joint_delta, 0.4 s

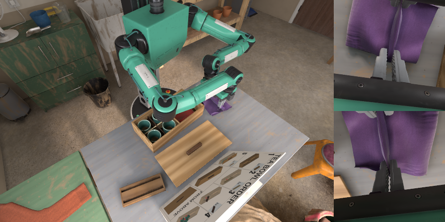R joints 82 20 -87 96 -98 95 87, 560 -25 39, -1 -7 -100, 19 98 -7, 4. L joints 73 22 -82 119 62 -95 81, 475 -4 39, 24 -9 -97, -22 -97 4, 10. Torso joints 499. Base. Camera 773 -667 800, -43 42 -80, 73 69 -3

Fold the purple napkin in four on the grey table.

R490548497539493493492496 L492452489470482497517496 B500500500
